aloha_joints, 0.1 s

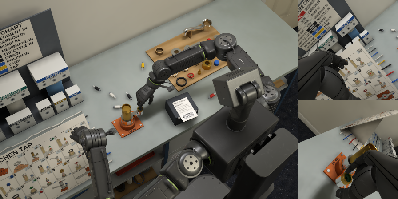R joints 87 23 -100 94 99 -44 -22, 474 58 105, 0 0 -100, 5 100 0, 23, tips 12 16 105, 13 65 107, 5 36 69, -8 34 55, -18 33 50. L joints -66 80 94 124 86 -81 25, 394 410 301, 0 0 -100, -100 0 0, 81, tips 13 10 103, 18 -89 104, 3 -90 105, -11 -90 102, -24 -88 86. Torso joints 701. Base. Camera -259 667 1597, 42 -36 -83, -65 -76 1
[-1.156, 1.403, 1.632, 2.172, 1.509, -1.411, 0.439, 1.00, 0.013, 0.010, 0.103, 0.018, -0.089, 0.104, 0.003, -0.090, 0.105, -0.011, -0.090, 0.102, -0.024, -0.088, 0.086, 1.510, 0.400, -1.738, 1.646, 1.723, -0.767, -0.377, 0.28, 0.012, 0.016, 0.105, 0.013, 0.065, 0.107, 0.005, 0.036, 0.069, -0.008, 0.034, 0.055, -0.018, 0.033, 0.050, 0.701, 0.000, 0.000, 0.000]

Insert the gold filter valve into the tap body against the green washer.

[-1.156, 1.403, 1.632, 2.172, 1.509, -1.411, 0.439, 1.00, 0.013, 0.010, 0.103, 0.018, -0.089, 0.104, 0.003, -0.090, 0.105, -0.011, -0.090, 0.102, -0.024, -0.088, 0.086, 1.511, 0.400, -1.738, 1.646, 1.723, -0.767, -0.377, 0.91, 0.012, -0.009, 0.104, 0.018, 0.087, 0.105, 0.004, 0.079, 0.105, -0.008, 0.034, 0.055, -0.018, 0.033, 0.050, 0.701, 0.000, 0.000, 0.000]
